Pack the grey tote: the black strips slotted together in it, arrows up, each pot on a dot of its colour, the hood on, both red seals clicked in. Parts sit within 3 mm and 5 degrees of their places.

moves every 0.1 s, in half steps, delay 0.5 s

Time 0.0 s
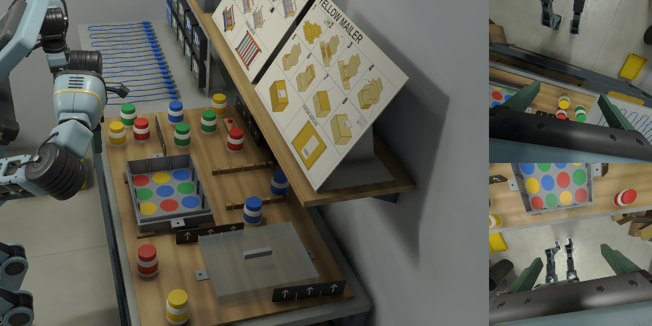C538 R417728556501600501538500407110e416696482 L376737629499600500462500593110e343701695

hold
L497510508
L493526521
L489544537
L485560550
L483570557
L480572559
L482570558501500499500
L482570558
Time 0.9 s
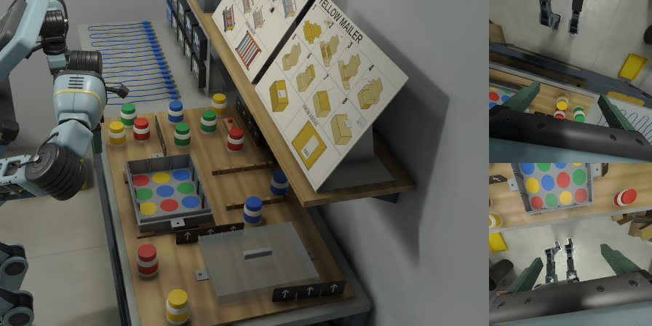C538 R417728556501600501538500407110e416696482 L375742633499600500462500593110e340705699

L483564554e439540524
L487552544e448530519
L490540530e460518511
L493526521e475512506
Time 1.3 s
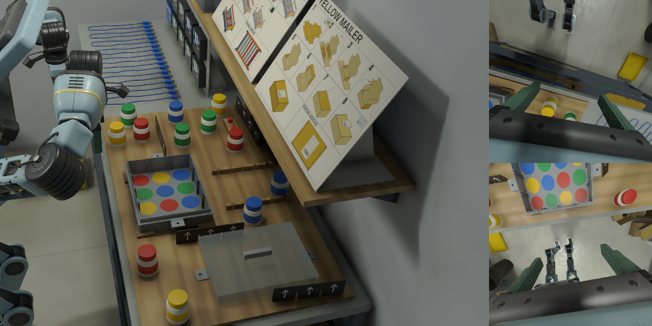C538 R417728556501600501538500407110e416696482 L371758646500600500462500593110e328717708

L497512511
hold
hold
L500500500
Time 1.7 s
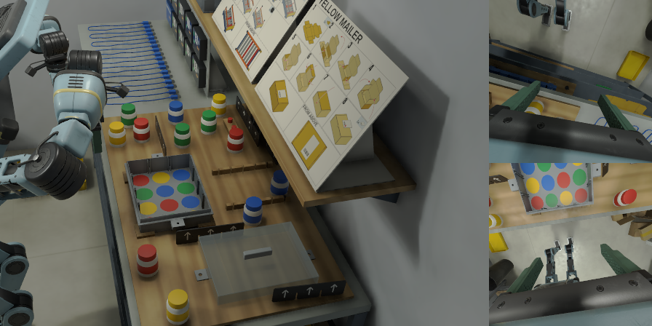C538 R417728556501600501538500407110e416696482 L368770655500600500462500593110e317724712

B503500497
B512501489
B525502479
B537503469
B547503460
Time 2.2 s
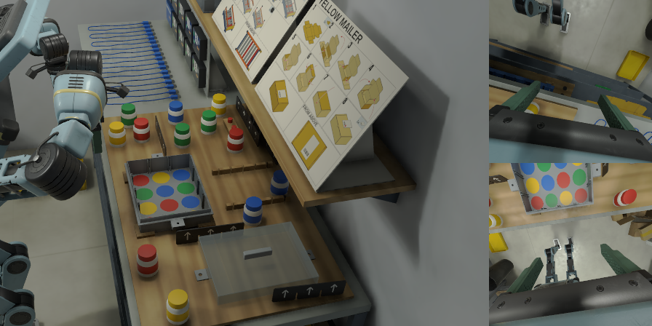C538 R417728556501600501537500407110e416696482 L367772657500600500462500593110e315725713

B554503452
B560503447
B563503445
B563503445
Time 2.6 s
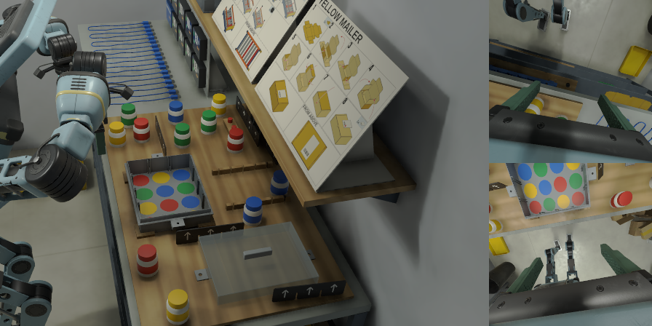C538 R424727554501600501532500405110e419696480 L381771657500600500468500595110e332725716

B561503446
B557503449
B551503456
B543503463
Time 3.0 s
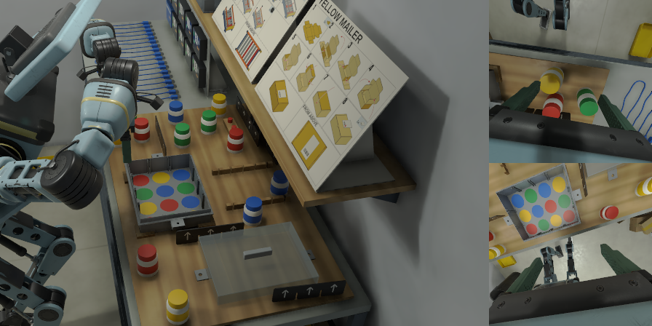C538 R445727547501600501517500401110e428696474 L418772655500600500483500599110e379725721

B532502472
B520501481
B508501492
hold
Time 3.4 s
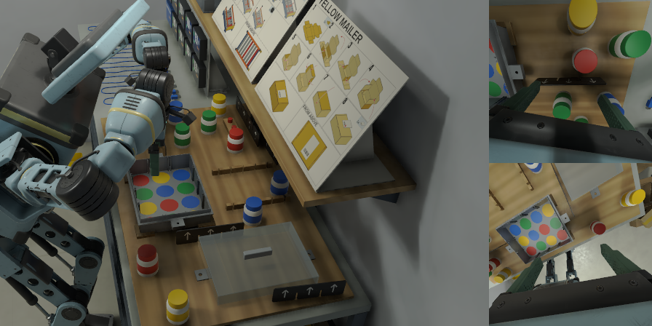C538 R465728536501600500501500400110e436696467 L455772648500600500499500600110e426725718

hold
hold
hold
hold
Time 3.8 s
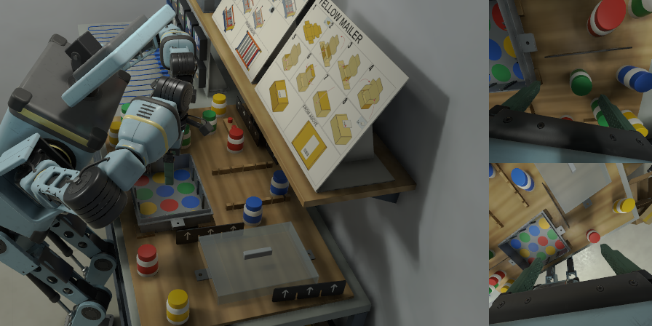C538 R472728530501600501495501400110e439696464 L469772643500600500505500600110e444725715

hold
hold
L518500518500504500460
L538502535500510500460
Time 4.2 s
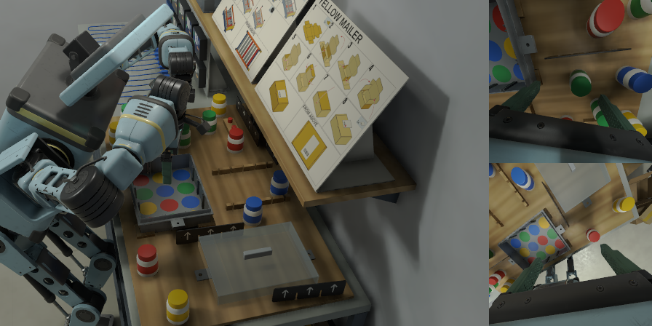C538 R471728531501600500495500400110e438696464 L467772643500600500504500600110e443725715

L547502547500522500460
L550502549500532500460
L548500545500534500460
L544500541500536500467
L543502539501538499500
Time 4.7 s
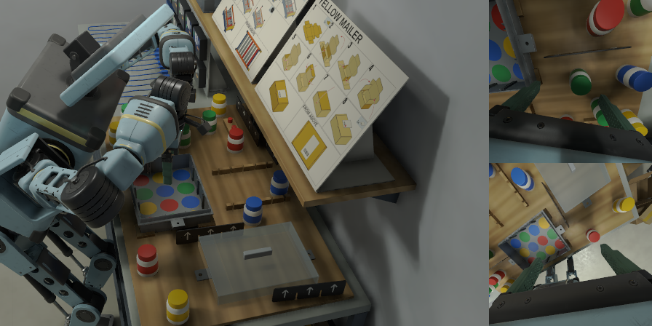C538 R471728531501600500495500400110e438696464 L470772646500600500507500600097e442726717

L541502541501536499500
L541500541500536500500
L543500539500536500500
L543502539501536499500
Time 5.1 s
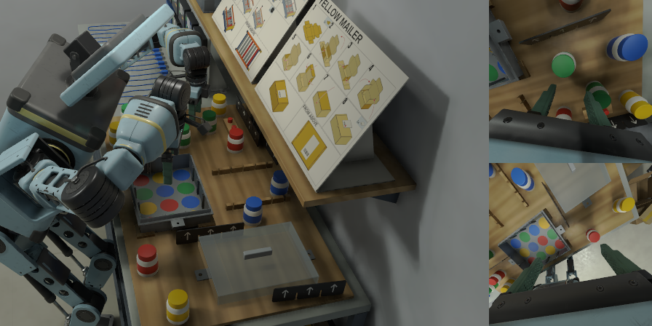C538 R471728531501600500495500400110e438696464 L481772655499600500529501596039e438728719

L543502539501536499500e506496497
L543502539500538500500e507492496
L543500539500538500500
L543500542501536499500
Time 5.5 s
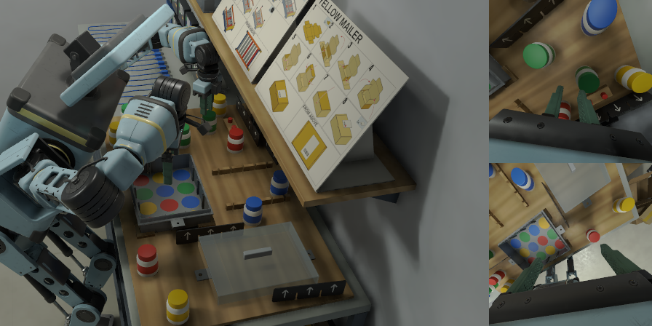C538 R471728531501600500495500400110e438696464 L490772665499600500555501584028e438730719

L541502541501536499500
L544502541500536500500
L545502542500534500500
L545502542501528499500
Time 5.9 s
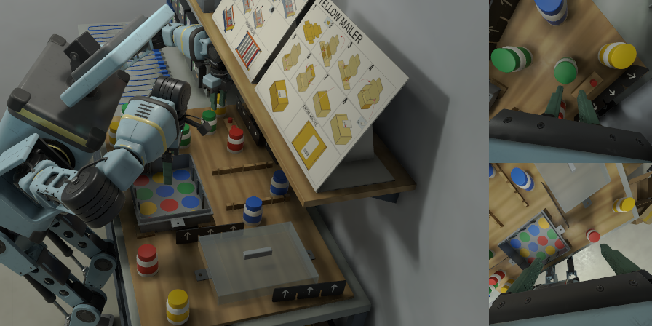C538 R471728531501600500495500400110e438696464 L499773673499600500576501565028e439729719

L543502539501520499500
L531500528
L518500518499504499500
L510500510
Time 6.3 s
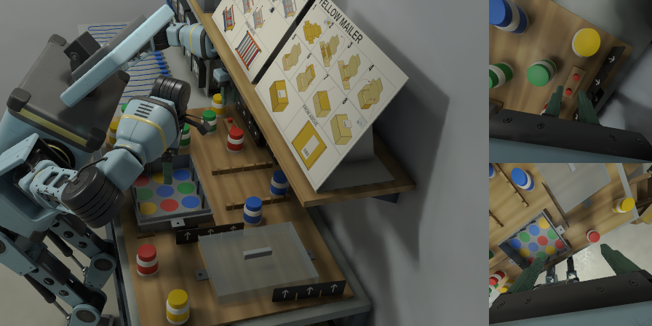C538 R471728531501600500495500400110e438696464 L509773682499600500590501543028e442729717

L504500504
L501500501
hold
hold
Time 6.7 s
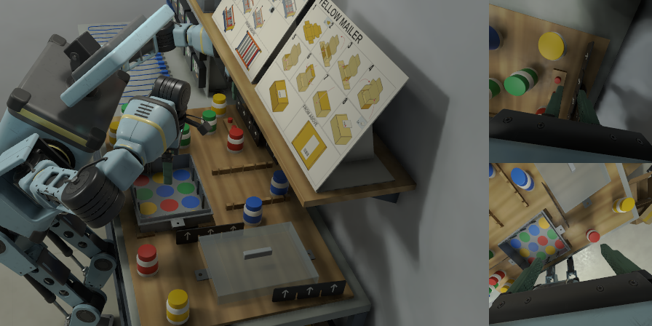C538 R471728531501600500495500400110e439696464 L517773690499600500595501531028e446729715

L510520507
L520544511
L518564510
L511568506e501516499
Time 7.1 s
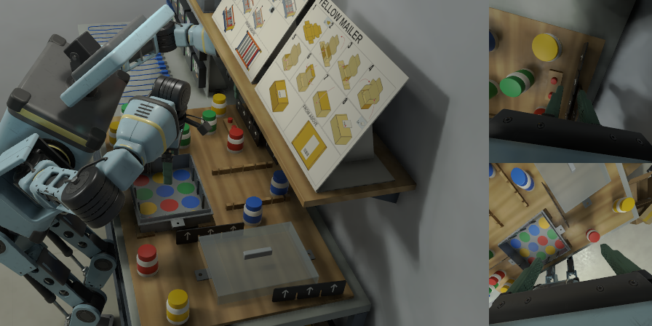C538 R471728531501600500495500400110e439696464 L518774691499600500595501531028e446729714

L503560503
L500546500
L500530500
L500516500
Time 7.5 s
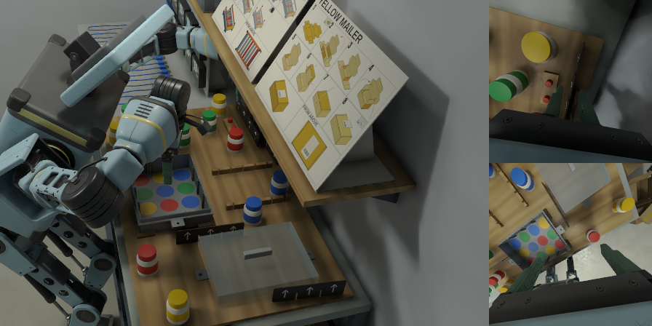C538 R471728531501600500495500400110e438696464 L521782693499600500595501531028e447732713

L500506500
hold
L500500500501500501472
hold
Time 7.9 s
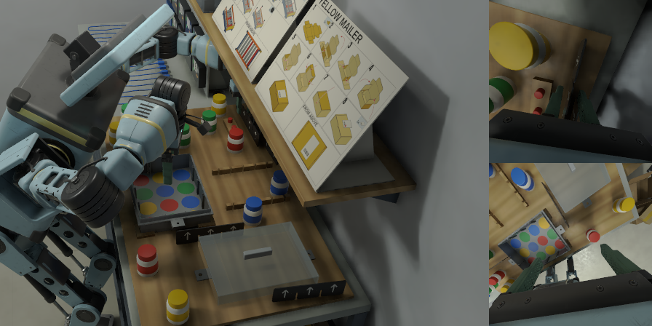C538 R471728531501600500495500400110e438696464 L521792693499600500595501531028e447735713

hold
L500500500
hold
hold
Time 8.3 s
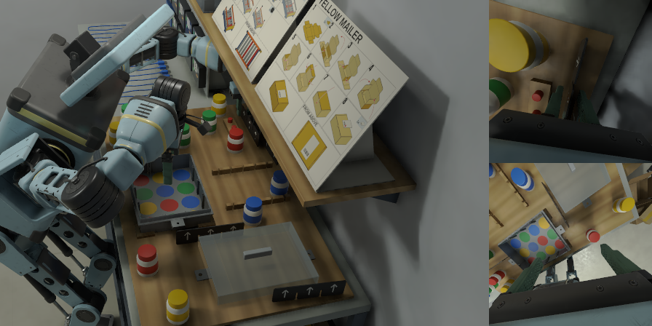C538 R471728531501600500495500400110e438696464 L521793693499600500595501531025e448735713

L500476500
L497448497
L491422486
L484414470
L473426448e496472501
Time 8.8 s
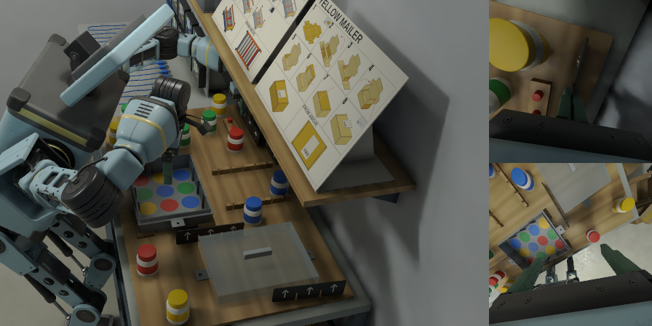C538 R471728531501600500495500400110e438696464 L521793693499600500595501531002e448735713

L462448425500500500500e496478501
L456472414e496488501
L454490410e501494499
L453500408
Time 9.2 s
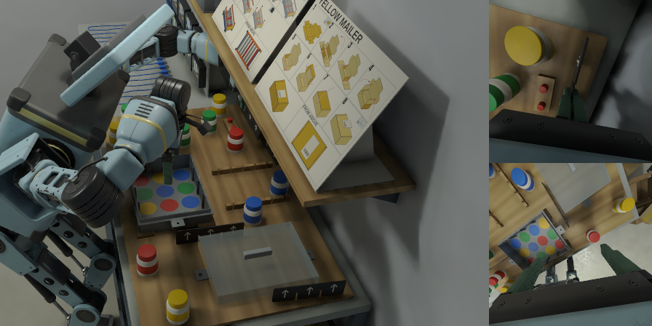C538 R471728531501600500495500400110e438696464 L520781691499600500595501531002e447731713

L454502410
L454500410
L454500410
L454500410e530490473
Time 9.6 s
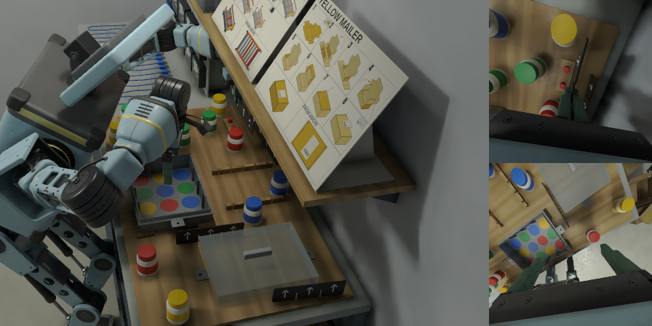C538 R471727531501600500495500400110e438696464 L512771675500600501595500531002e447728713

L454500410e531490472
L453500408e537488463
L452502407
L452500407
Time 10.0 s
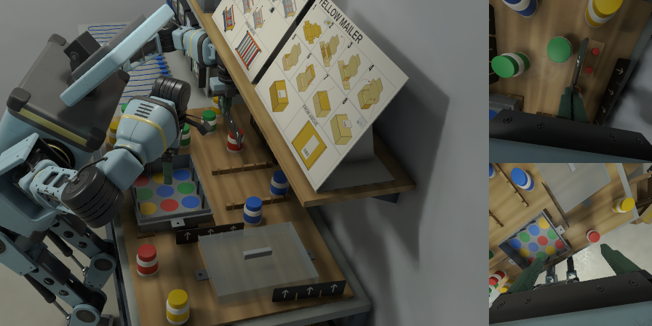C538 R471728531501600500495500400110e438696464 L501771655499600501595500531002e451728710

L452502407500502500500
L452500407
L453500408e544484428
L452500407499500501500e541482422
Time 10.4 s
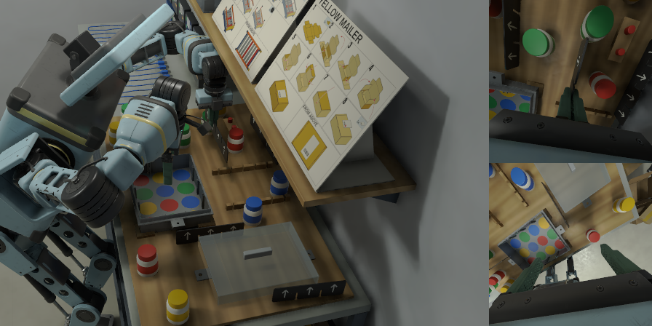C538 R471728531501600500495500400110e438696464 L491771635500600501595500531002e459725702

L453500408e538488419
L459502417e532494419
L464506428e524492431
L474508452
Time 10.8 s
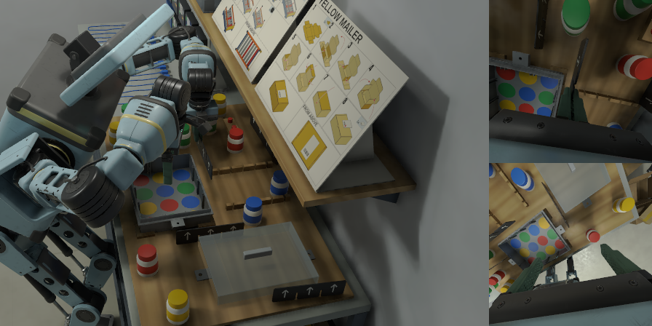C538 R471728531501600500495500400110e438696464 L481771614500600501595500530002e469723687

L486510475
L496512490
L500510497
L500506500
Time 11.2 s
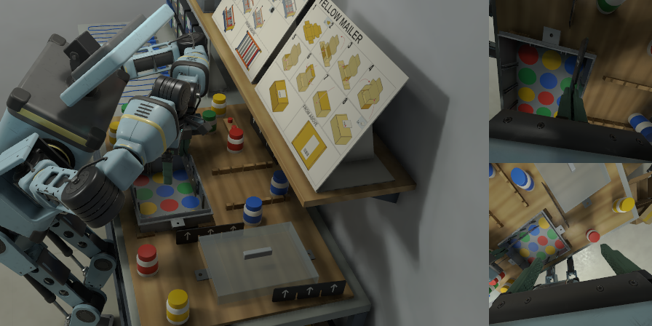C538 R471728531501600500495500400110e438696464 L471772595499600501595500530002e476720670

hold
hold
L496502504504502501500
L493506507507502501500
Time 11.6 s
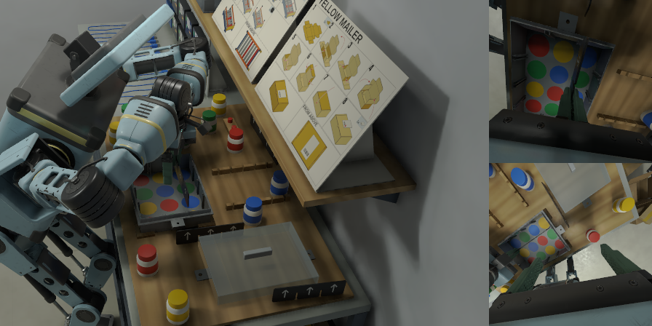C538 R471728531501600500495500400110e438696464 L468774590499600500595500530002e478721666

L496510504510500501500
L499514499511500503500
L501516496
L501514493
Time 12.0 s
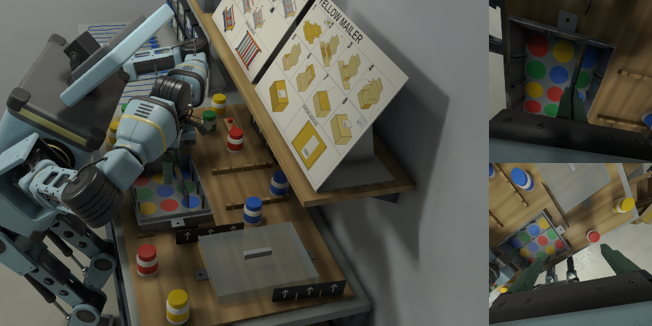C538 R471728531501600500495500400110e438696464 L468775591499600502596501530002e478721666

L500514497494500500500
L500518500489500497500
L500528503489502497500
L499536501490500499500
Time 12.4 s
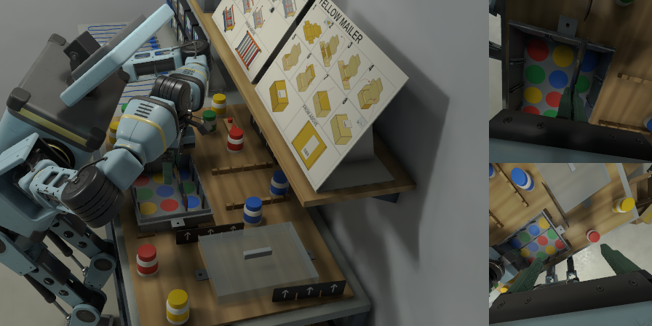C538 R471728531501600500495500400110e438696464 L467777591498600508595500530002e479722662

L499542501
L499542501
L500534500499500499500
L500526500
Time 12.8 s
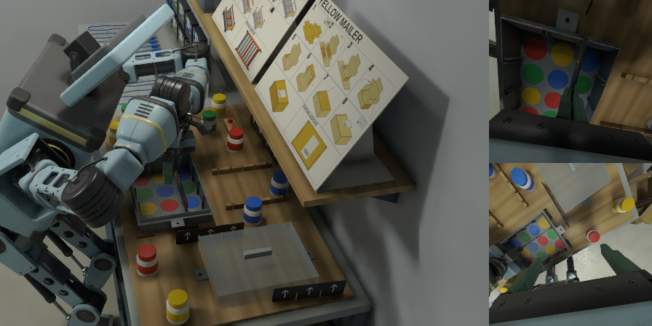C538 R471728531501600500495500400110e438696464 L468782591499600503596500529002e478725665

L500516500
L500508500
hold
L500508500
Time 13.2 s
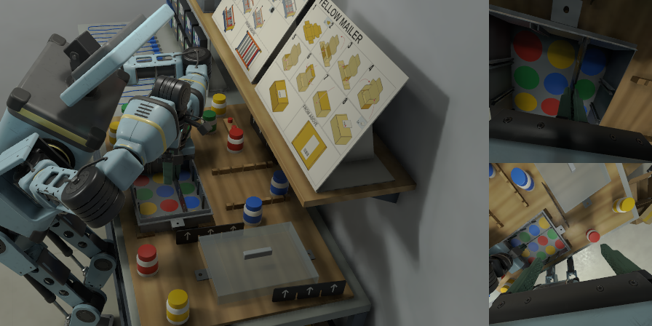C538 R471728531501600500495500400110e438696464 L467790591500600500596500529002e478731667

hold
hold
L500500500
hold
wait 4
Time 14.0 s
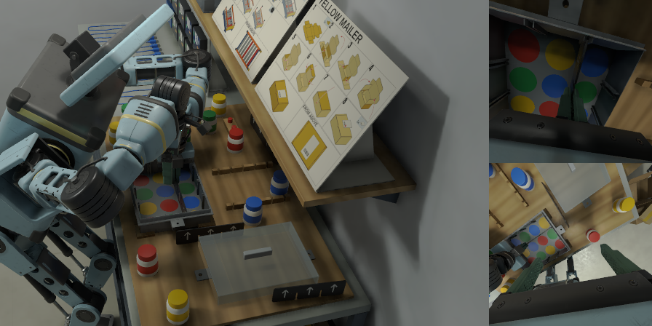C538 R471728531501600500495500400110e438696464 L467792591500600500596500529002e479732667

hold
hold
L500500500500500500516
hold
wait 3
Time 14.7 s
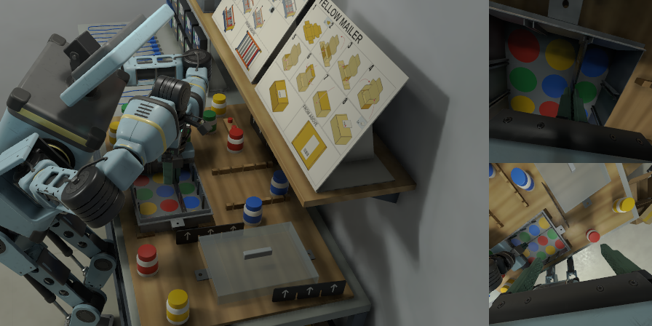C538 R471728531501600500495500400110e438696464 L467792591500600500596500529002e478732667

hold
hold
hold
L500488500500500500510
L499474501
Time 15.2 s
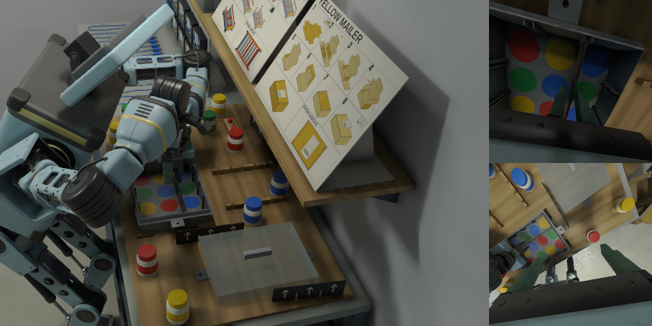C538 R471728531501600500495500400110e438696464 L467792591500600500596500529018e479732667

L499466501
L501464501
L507464504
L517466511
L540476528500498500500
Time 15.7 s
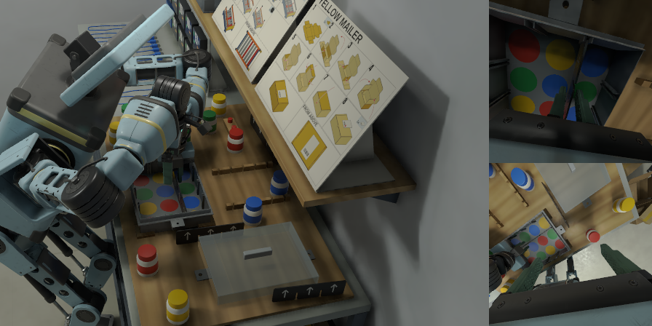C538 R471728531501600500495500400110e438696464 L467790591500600500596500529028e478730667

L561488544
L578496555
L584498558e480500551
L585500559500498500500
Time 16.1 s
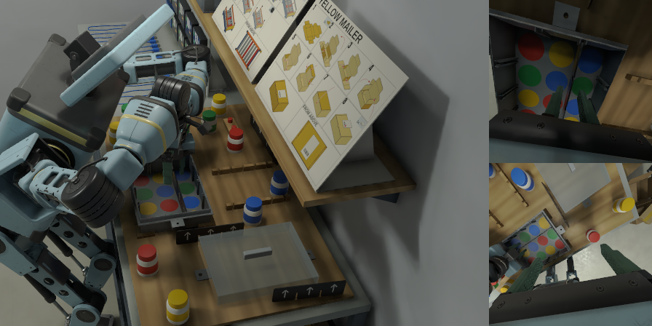C538 R471728531501600500495500400110e438696464 L468782592500600500596500529028e478726668

L584500561
L584500561
L585498559
L585500559501498499500
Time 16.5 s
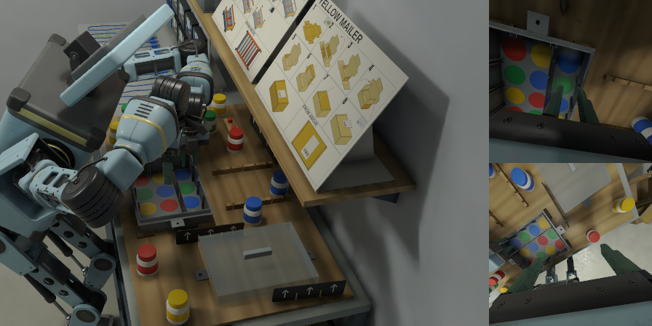C538 R471728531501600500495500400110e438696464 L482780602500600500595500530028e474727679

L585500559e496496507
L585500559500498500500
L584498558
L584500558
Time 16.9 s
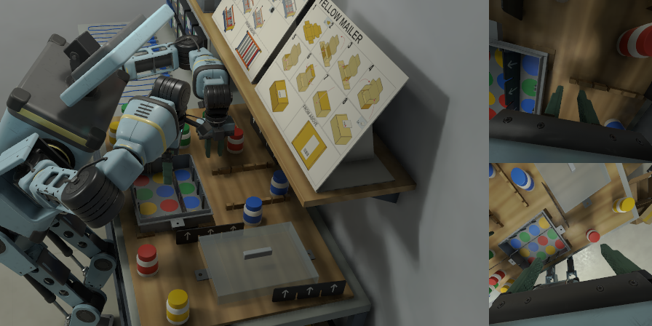C538 R471728531501600500495500400110e438696464 L501780615499600500595501531028e471728686

L582500556501498499500
L568500545
L551500534
L534500523
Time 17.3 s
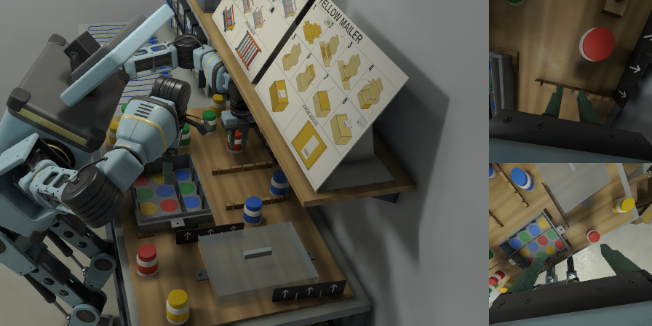C538 R471728531501600500495500400110e438696464 L520780628499600500595501532028e471729686

L518500513
L510500504
L506500503
hold
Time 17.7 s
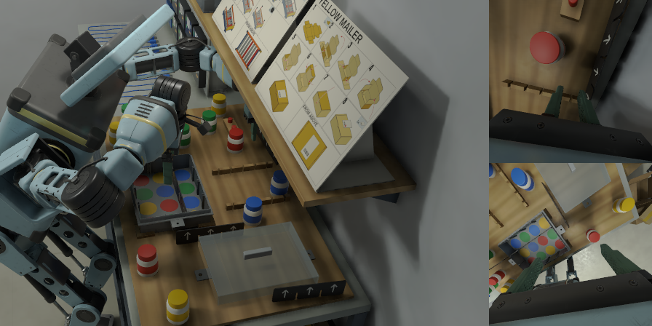C538 R471728531501600500495500400110e438696464 L536780639499600500594501533028e473729681

L501500501
hold
hold
L506510520e496498507
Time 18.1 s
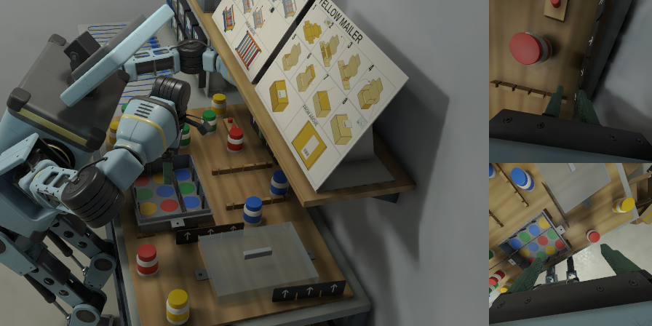C538 R471728531501600500495500400110e438696464 L540780642499600500594501533028e474729680

L511522537500498500500e496504510
L511536537e494514511
L507546524
L504544513
L501538504
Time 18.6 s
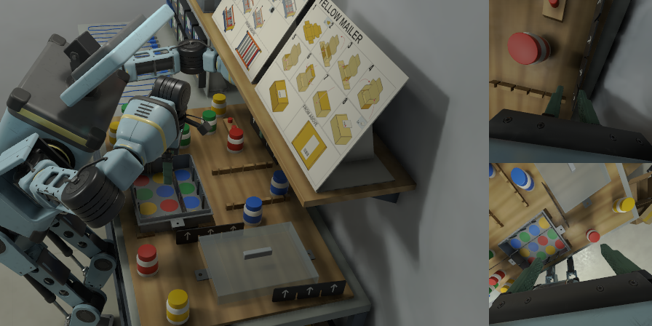C538 R471728531501600500495500400110e438696464 L540780642499600501594500533028e474729680

L500526500
L500516500
hold
L500502500
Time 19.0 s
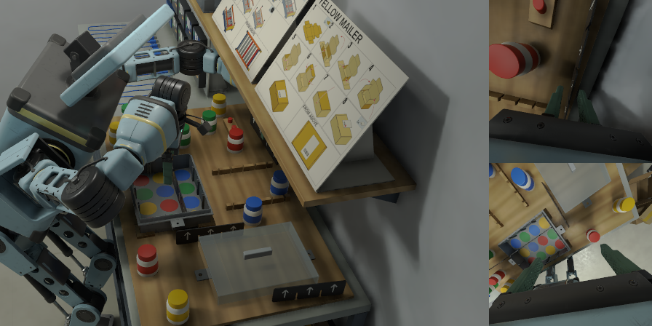C538 R471728531501600500495500400110e438696464 L542788649499600501594501534028e473733682

L501500499500498500472
L500500500
hold
hold
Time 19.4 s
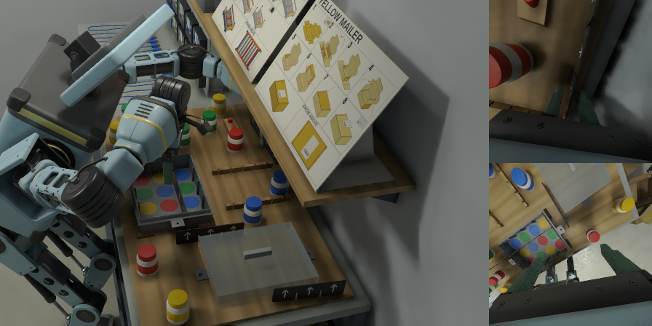C538 R471728531501600500495500400110e438696464 L542793650499600501594500534028e473735682

hold
hold
L500476500
L496450496
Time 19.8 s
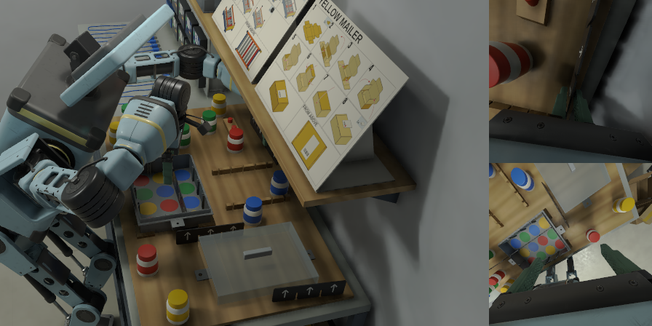C538 R471728531501600500495500400110e438696464 L542793649499600501594500535002e473735682

L480438480
L460440463500502500500e489466517
L446442449
L438446441
L436458437
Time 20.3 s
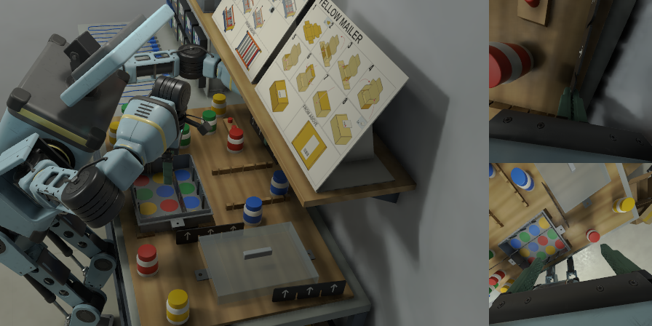C538 R471728531501600500495500400110e438696464 L542790649499600500594500535002e473733682

L435470435
L433486434499502501500
L430496431e504490490
L428502428
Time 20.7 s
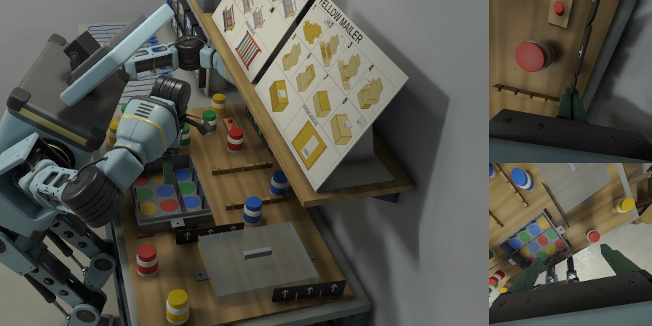C538 R471728531501600500495500400110e438696464 L533777641500600501594500534002e471727686

L426504427500502500500
L425508428
L425502425
L425498425500502503500e517492460
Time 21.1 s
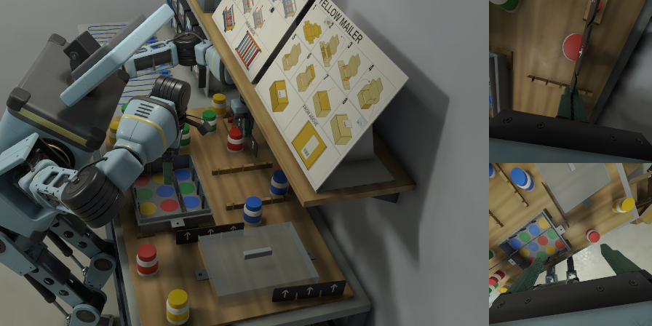C538 R471728531501600500495500400110e438695464 L518772626500600500594500533002e471724685

L423498427e517488455
L425498428500502500500e517490449
L426498427e517488441
L426502427499502501500e515488433
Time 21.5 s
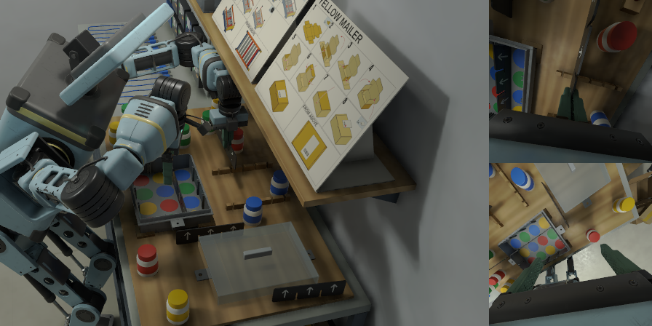C538 R471728531501600500495500400110e438695464 L502772610500600500595500532002e473724680

L426498427
L425496428500502500500
L425500428
L433500434
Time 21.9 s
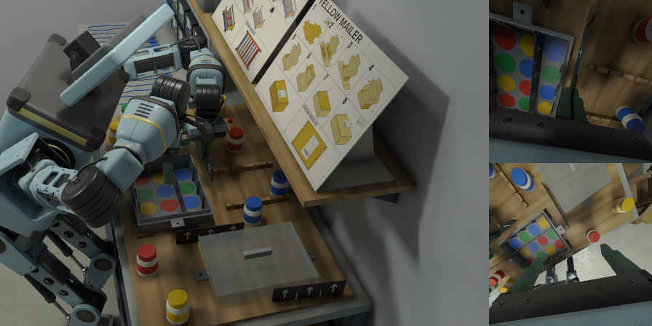C538 R471727531501600500495500400110e438696464 L486772594500600500595500531002e477721668

L442502442
L460508461
L479512479
L491512492
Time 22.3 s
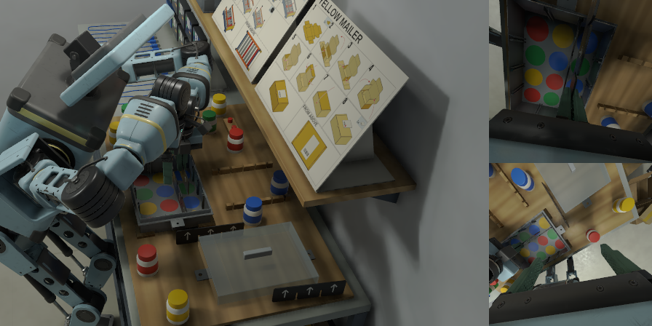C538 R471728531501600500495500400110e438696464 L469772578500600501595500530002e479719651

L497510497
hold
L500502500
hold
